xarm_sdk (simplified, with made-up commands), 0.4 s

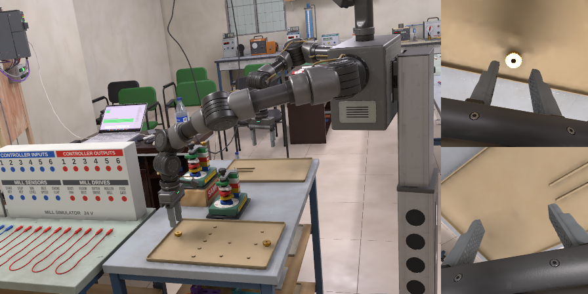R 551 -200 151, 0 0 -100, 99 -14 0, 86. L 622 447 65, 0 0 -100, -16 99 0, 40. Base. Camera -292 1690 746, 47 -84 -27, -88 -46 -12
right.set_servo_cartesian([550.6, -200.0, 151.3, 180.0, -0.1, 82.1])
right.set_gripper_position(663)
left.set_servo_cartesian([622.0, 446.8, 64.5, 179.9, -0.2, -170.6])
left.set_gripper_position(311)
base.move(0.0, 0.0, 0.0)

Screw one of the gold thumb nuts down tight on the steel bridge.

right.set_servo_cartesian([550.4, -199.9, 151.4, 180.0, -0.1, 82.1])
left.set_servo_cartesian([622.0, 445.8, 52.4, 179.9, -0.1, -170.1])
